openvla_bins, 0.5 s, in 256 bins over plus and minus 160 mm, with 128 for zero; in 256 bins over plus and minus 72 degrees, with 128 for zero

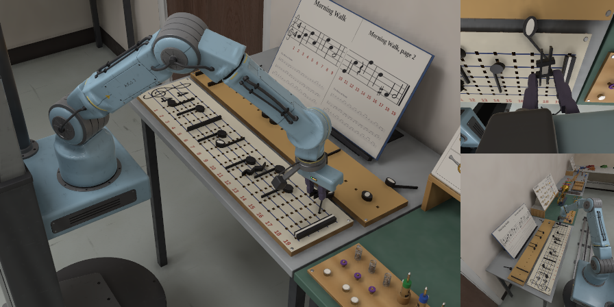R 194 84 1489, 13 72 68, 72 41 -56, 24. Base. Camera 1038, -1 -79 -61

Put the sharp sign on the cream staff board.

52 143 138 128 128 128 50 128 128 128
